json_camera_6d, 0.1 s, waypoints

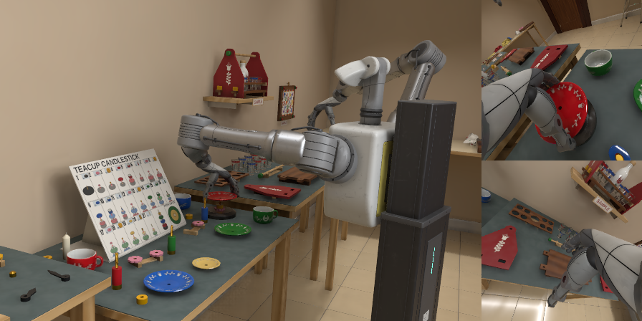R 353 -140 2125, -5 98 18, -76 -16 63, 104, tips 9 -10 133, 25 112 135, 7 113 135, -11 113 131. L -77 143 1900, 2 99 13, -83 8 -56, 104, tips 8 15 129, 25 -122 129, 7 -124 128, -11 -122 127. Base. Camera 570, 5 -98 -19
{"right": {"position": [0.353, -0.140, 2.125], "rotation": [-0.646, 0.108, -0.756, -0.762, -0.155, 0.629], "gripper": 0.104, "thumb": [0.009, -0.010, 0.133], "index": [0.025, 0.112, 0.135], "middle": [0.007, 0.113, 0.135], "ring": [-0.011, 0.113, 0.131]}, "left": {"position": [-0.077, 0.143, 1.900], "rotation": [0.564, 0.094, -0.821, -0.826, 0.085, -0.557], "gripper": 0.104, "thumb": [0.008, 0.015, 0.129], "index": [0.025, -0.122, 0.129], "middle": [0.007, -0.124, 0.128], "ring": [-0.011, -0.122, 0.127]}, "base": [0.000, 0.000, 0.000]}

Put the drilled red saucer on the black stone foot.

{"right": {"position": [0.353, -0.140, 2.125], "rotation": [-0.646, 0.109, -0.756, -0.762, -0.156, 0.628], "gripper": 0.104, "thumb": [0.009, -0.010, 0.133], "index": [0.025, 0.112, 0.135], "middle": [0.007, 0.113, 0.135], "ring": [-0.011, 0.113, 0.131]}, "left": {"position": [-0.077, 0.144, 1.900], "rotation": [0.564, 0.092, -0.821, -0.826, 0.085, -0.558], "gripper": 0.104, "thumb": [0.007, -0.013, 0.133], "index": [0.023, -0.104, 0.134], "middle": [0.006, -0.116, 0.129], "ring": [-0.010, -0.112, 0.130]}, "base": [0.000, 0.000, 0.000]}
